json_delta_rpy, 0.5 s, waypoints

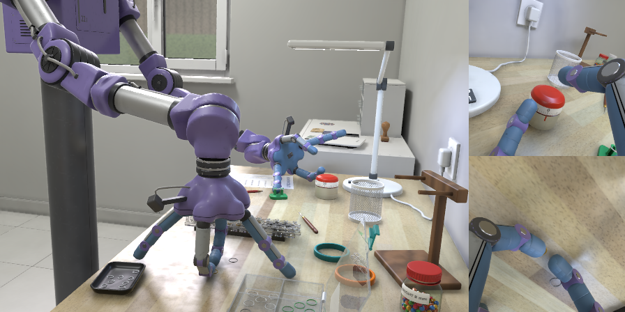R 640 -583 742, 0 1 -100, 0 100 1, 12, tips 0 -16 163, 141 0 162, 0 16 162, -141 0 162. L 796 -21 830, 75 -66 6, -35 -31 88, 45, tips 0 32 179, 146 0 158, 0 -32 179, -150 0 153. Camera 840 -1340 1130, -21 95 -22, 98 22 2

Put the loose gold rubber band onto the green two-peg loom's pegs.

{"right": {"position": {"x": 1.0, "y": -0.1, "z": 3.9}, "rotation": {"roll": 0.5, "pitch": -0.4, "yaw": -0.8}, "grip": 0.07, "thumb": {"thumb_x": 0.0, "thumb_y": -0.6, "thumb_z": 0.1}, "index": {"index_x": 6.3, "index_y": 0.0, "index_z": -5.1}, "middle": {"middle_x": 0.0, "middle_y": 0.2, "middle_z": 0.3}, "ring": {"ring_x": -5.2, "ring_y": 0.0, "ring_z": -4.9}}, "left": {"position": {"x": -2.5, "y": 0.6, "z": -5.0}, "rotation": {"roll": 2.6, "pitch": -2.5, "yaw": -0.1}, "thumb": {"thumb_x": 0.0, "thumb_y": 0.1, "thumb_z": 0.0}, "index": {"index_x": 0.2, "index_y": 0.0, "index_z": -0.3}, "middle": {"middle_x": 0.0, "middle_y": -0.2, "middle_z": -0.3}, "ring": {"ring_x": -8.9, "ring_y": -8.6, "ring_z": -12.9}}}
